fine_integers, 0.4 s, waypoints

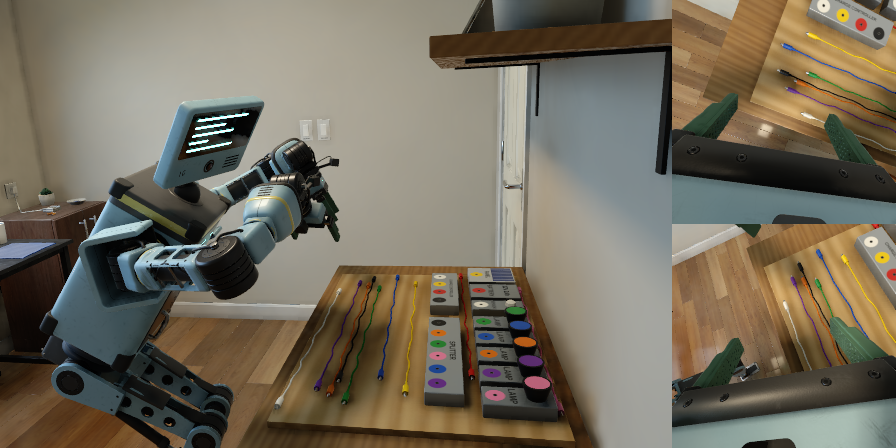R 490 -41 237, 23 63 -74, 94 -34 0, 110. L 533 192 238, 47 -1 -88, -1 -100 1, 110. Base. Camera 602 -1462 631, -4 97 -25, 100 2 -6
48987,-4129,23699,-21315,-14971,-8175,11000,53303,19246,23832,30394,-75,7668,11000,0,0,0

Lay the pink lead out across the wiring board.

49131,-4048,23735,-21343,-14887,-8104,11000,53400,19192,23835,30403,-71,7654,11000,6638,-6335,-487
